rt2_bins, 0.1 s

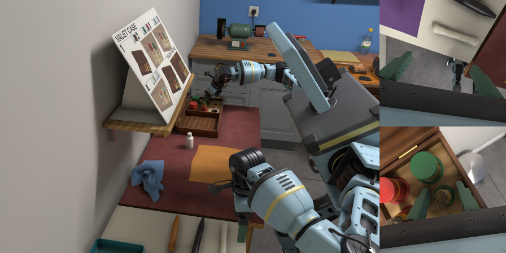R 525 -616 46, 45 -22 -87, -44 -90 1, 50. L 417 322 130, -1 1 -100, 0 -100 -1, 110. Base. Camera 536 939 818, 4 -85 -52, -100 -6 2

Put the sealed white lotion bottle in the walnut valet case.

0 128 128 138 128 129 130 138 128 128 128 128 128 128 0 128 128 128
